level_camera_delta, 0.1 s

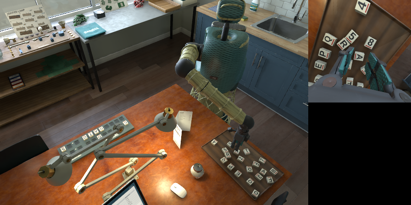R 508 1216 805, 0 100 1, 68 0 73, 43. Base. Camera 1301, -2 71 71, 100 3 0

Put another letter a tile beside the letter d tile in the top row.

R511521493499492500500 B500500500
